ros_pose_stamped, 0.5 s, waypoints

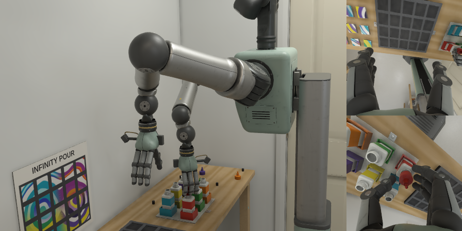R 371 -29 949, -1 1 -100, -57 82 1, 39, tips 0 -28 145, 23 25 146, 0 29 146, -23 25 146. L 392 275 1125, 0 0 -100, 0 -100 0, 126, tips 0 76 145, 23 -74 147, 0 -74 147, -23 -74 147. Base. Camera -159 1394 1575, 37 -91 -20, -93 -37 -4
right_pose: {position: {x: 0.3715, y: -0.0291, z: 0.9485}, orientation: {x: 0.297, y: -0.955, z: -0.006, w: 0.006}}
right_gripper: {position: 0.0387}
right_thumb: {thumb_x: 0.0000, thumb_y: -0.0279, thumb_z: 0.1447}
right_index: {index_x: 0.0230, index_y: 0.0252, index_z: 0.1461}
right_middle: {middle_x: 0.0000, middle_y: 0.0286, middle_z: 0.1464}
right_ring: {ring_x: -0.0230, ring_y: 0.0254, ring_z: 0.1461}
left_pose: {position: {x: 0.3921, y: 0.2754, z: 1.1249}, orientation: {x: -1.000, y: 0.000, z: 0.001, w: 0.000}}
left_gripper: {position: 0.1261}
left_thumb: {thumb_x: 0.0000, thumb_y: 0.0757, thumb_z: 0.1449}
left_index: {index_x: 0.0230, index_y: -0.0741, index_z: 0.1465}
left_middle: {middle_x: 0.0000, middle_y: -0.0741, middle_z: 0.1465}
left_ring: {ring_x: -0.0230, ring_y: -0.0741, ring_z: 0.1465}
base: {forward: 0.0000, left: 0.0000, turn_left: 0.000}

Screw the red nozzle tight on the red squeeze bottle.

right_pose: {position: {x: 0.3719, y: -0.0269, z: 0.9484}, orientation: {x: 0.776, y: -0.631, z: -0.005, w: 0.004}}
right_gripper: {position: 0.0384}
right_thumb: {thumb_x: 0.0000, thumb_y: -0.0281, thumb_z: 0.1446}
right_index: {index_x: 0.0230, index_y: 0.0265, index_z: 0.1460}
right_middle: {middle_x: 0.0000, middle_y: 0.0285, middle_z: 0.1463}
right_ring: {ring_x: -0.0230, ring_y: 0.0272, ring_z: 0.1460}
left_pose: {position: {x: 0.3921, y: 0.2752, z: 1.1250}, orientation: {x: -1.000, y: 0.000, z: 0.001, w: 0.000}}
base: {forward: 0.0002, left: 0.0001, turn_left: 0.000}
